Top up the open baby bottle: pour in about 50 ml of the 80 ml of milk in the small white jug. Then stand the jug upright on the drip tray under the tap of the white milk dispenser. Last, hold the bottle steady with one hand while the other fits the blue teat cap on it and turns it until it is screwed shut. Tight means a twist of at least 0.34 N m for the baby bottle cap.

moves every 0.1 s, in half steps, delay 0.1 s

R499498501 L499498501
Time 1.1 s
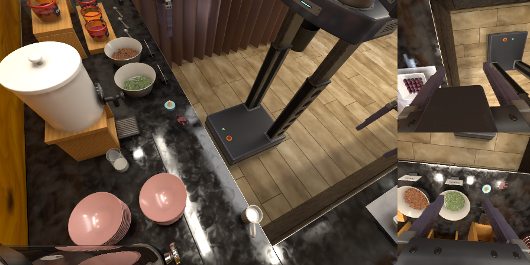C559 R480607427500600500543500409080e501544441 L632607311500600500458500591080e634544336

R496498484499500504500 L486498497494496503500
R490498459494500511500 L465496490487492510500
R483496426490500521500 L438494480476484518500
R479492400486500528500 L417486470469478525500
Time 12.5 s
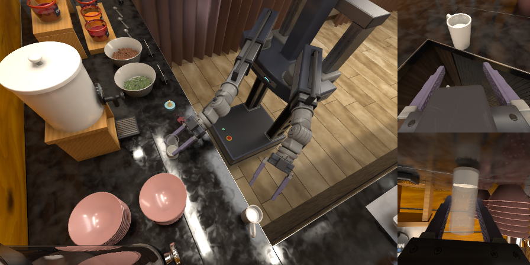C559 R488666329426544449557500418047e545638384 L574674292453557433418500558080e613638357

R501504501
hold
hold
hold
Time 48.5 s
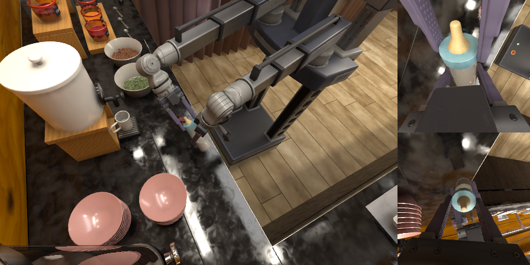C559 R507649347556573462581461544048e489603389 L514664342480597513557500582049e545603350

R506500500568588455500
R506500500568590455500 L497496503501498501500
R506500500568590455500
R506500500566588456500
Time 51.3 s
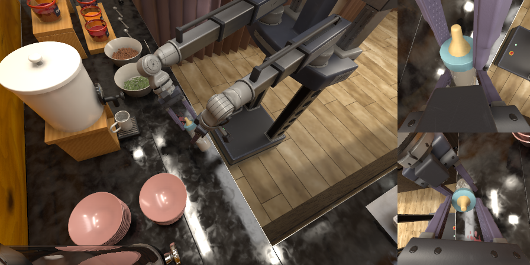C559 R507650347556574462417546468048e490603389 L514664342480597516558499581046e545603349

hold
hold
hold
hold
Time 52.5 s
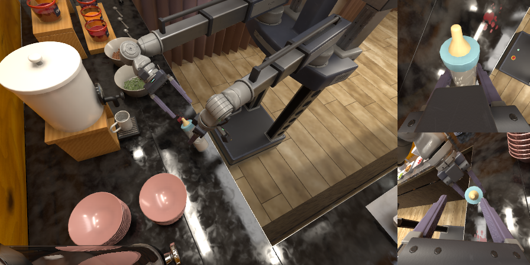C559 R499632355573546450433562459070e473603403 L507663340473595516551500586046e543603347

R494456517489500483500 L388470453514464531500
R499476510 L377462451513458535500
R501490504497500497500 L377456451511458537500
L377450453509456537500
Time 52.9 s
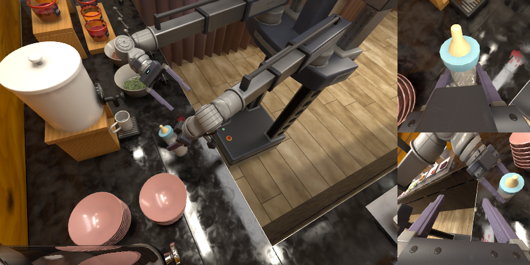C559 R498627357576538447438565456080e470603406 L484657330449585514526500597046e534603338

L378446455506456540500
L380440456503456540500
L384438458500458540500
L397440465499462535500
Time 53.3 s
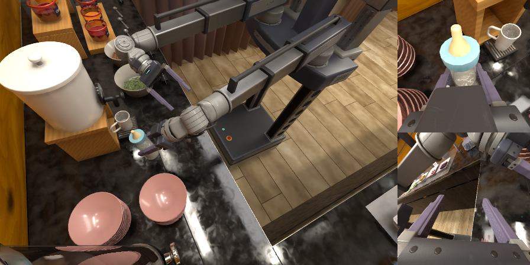C559 R498627357576537447438564456080e470603406 L460647321427569498497500600046e525603338

L412444472496466530500
L435454480496474524500
L458466489496482516500
L480480494
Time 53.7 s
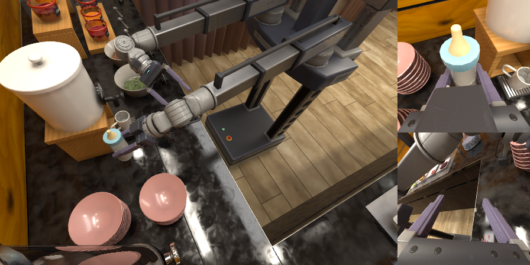C559 R498627357576537447438564456080e471603406 L446638316419556482478500598046e517603342

hold
L501494501499500501500
L503496503
L503496503500500500500
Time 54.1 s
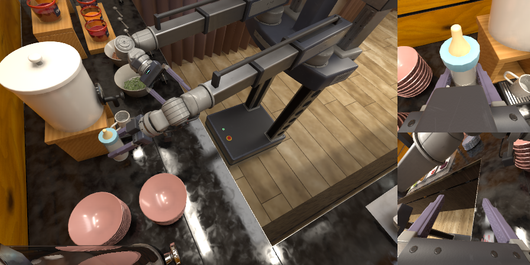C559 R498627357576538447438564456080e471603406 L445638316418555481477500597046e516603342

R500498503 L503498503
R501508501e499510499 L501506501e500510500
R501522501e500526500 L501522501e500526500
R503538503e500540500 L501538501e500540500
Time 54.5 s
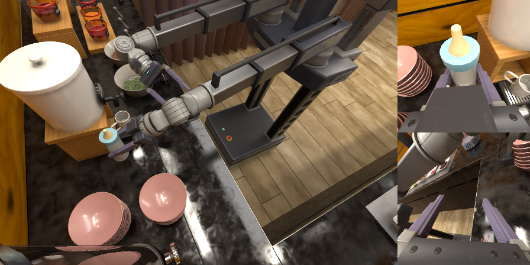C559 R498629357576538447438564456080e470605406 L445640316418555481477500597046e516605342

R501550501e501546499 L501550501e497546500
R501558501e501548499 L501556501e496548499
R501556501e501550499 L503556503e496550499
R503554503e501548499 L503552503e497548500
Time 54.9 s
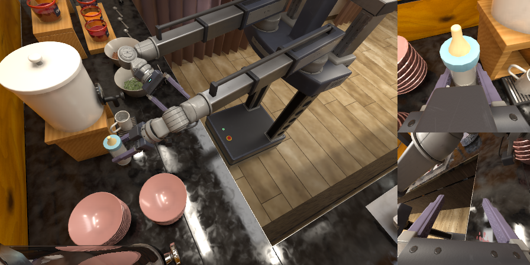C559 R498640357576539448437564456080e471615406 L445650316419556481477500597046e516615342

R503550503e500548500 L503550503e500548500
R501552501e500548500 L501550501e497548500
R501552501e499548499 L501552501e497548500
R501552501e499548499 L501552501e499548499
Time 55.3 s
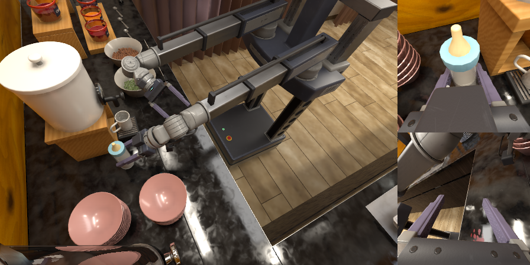C559 R498650357576539448437564456080e471625406 L445661316419556481477500597046e516625342

R501542501e497548500 L501542501e501548501
R500530503e496540501 L501528501e504540501
L501512501
hold
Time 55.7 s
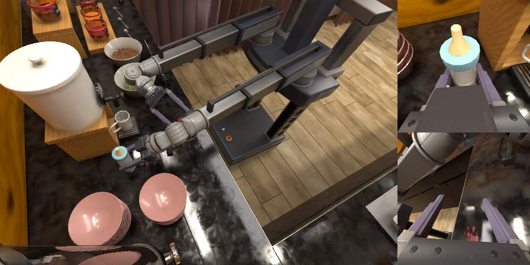C559 R498656358576538447438564456080e470633406 L445667316418554481477500597046e516633342

hold
hold
hold
L501500501500500500520
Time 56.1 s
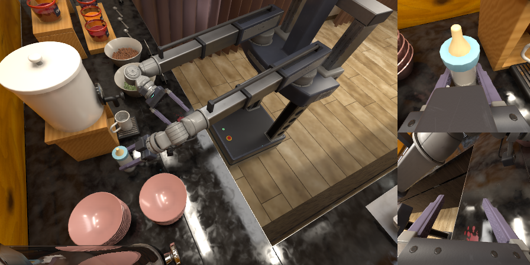C559 R498656358576538447438564456080e470632406 L445667316418554481477500597046e516632342

hold
hold
hold
hold
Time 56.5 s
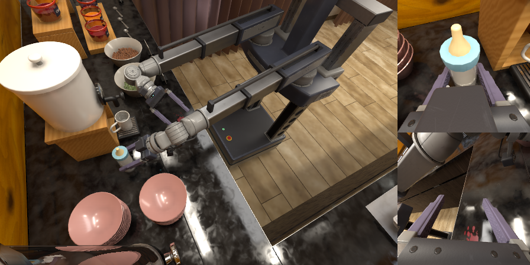C559 R498656357576538447438564456080e470632406 L445667316418555481477500597062e516632342

hold
L513494504500500503514
L537490511499500504500
L565484517499500507500
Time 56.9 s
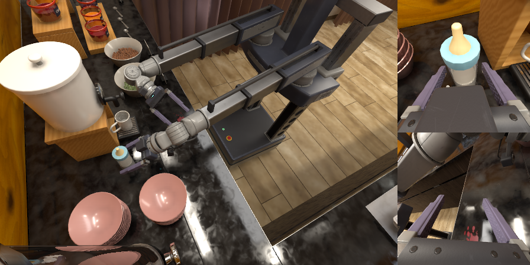C559 R498656357576538447438564456080e470632406 L447667316418554481477500597080e519632343

L583478521499500510500
L583476521497500511500
L568480517497500508500
R501498501 L547486513
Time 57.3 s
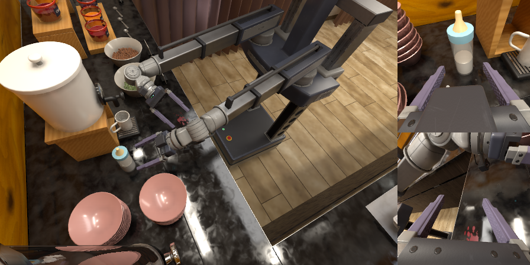C559 R498656357576538447438564456080e470632406 L463663320415548480477500597080e536632348

L521492507500500503500
hold
L500498500
hold
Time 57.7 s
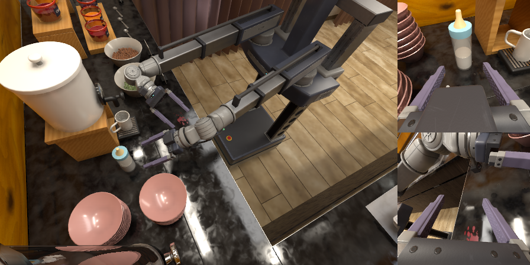C559 R498656357576538447438564456080e470632406 L465662321414547480477500597080e538632349

hold
hold
hold
hold
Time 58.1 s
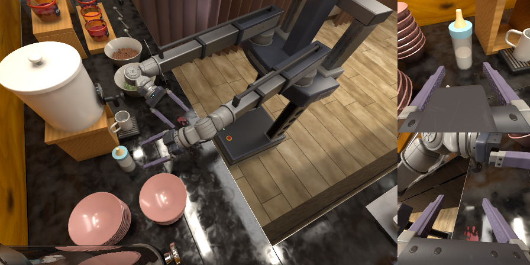C559 R498656357576538447438564456080e470632406 L465662320414547480477500597080e538632349

R501498501
hold
hold
hold
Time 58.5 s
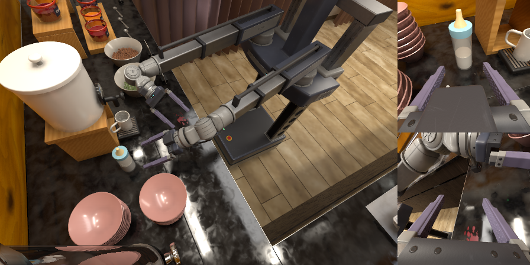C559 R498656357576538447438564456080e470632406 L465662320414547480477500597080e538632349

hold
hold
hold
hold
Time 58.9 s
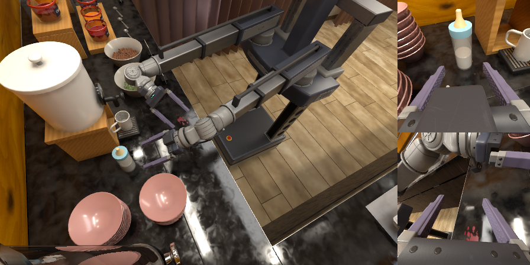C559 R498656357576538447438564456080e470632406 L465662320414547480477500597080e538632349

done
